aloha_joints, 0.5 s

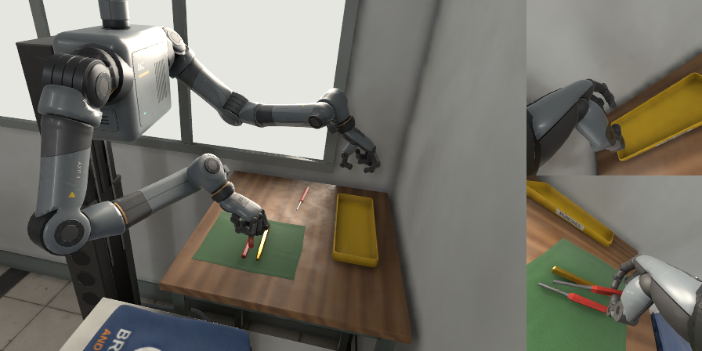R joints -5 33 -53 122 -27 -79 78, 413 -116 57, 11 -1 -99, 95 -28 11, 1, tips 16 32 107, 25 55 109, 6 45 64, -13 42 57. L joints 42 18 -30 78 16 -74 34, 708 104 174, 0 1 -100, -100 7 0, 19, tips 17 -22 108, 26 -71 109, 6 -44 75, -13 -40 67. Torso joints 809. Base. Camera 495 -880 651, -7 88 -47, 99 10 5
[0.736, 0.307, -0.524, 1.365, 0.285, -1.291, 0.590, 0.20, 0.017, -0.022, 0.108, 0.026, -0.071, 0.109, 0.006, -0.044, 0.075, -0.013, -0.040, 0.067, -0.096, 0.575, -0.930, 2.128, -0.477, -1.377, 1.357, 0.01, 0.016, 0.032, 0.107, 0.025, 0.055, 0.109, 0.006, 0.045, 0.064, -0.013, 0.042, 0.057, 0.809, 0.000, 0.000, 0.000]

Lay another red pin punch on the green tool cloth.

[0.735, 0.307, -0.525, 1.364, 0.284, -1.289, 0.591, 0.21, 0.017, -0.022, 0.107, 0.026, -0.070, 0.109, 0.006, -0.044, 0.075, -0.013, -0.040, 0.067, -0.166, 0.443, -1.031, 1.993, -0.685, -1.487, 1.595, 0.00, 0.019, 0.042, 0.103, 0.024, 0.046, 0.104, 0.006, 0.045, 0.064, -0.013, 0.041, 0.057, 0.810, 0.000, 0.000, 0.000]
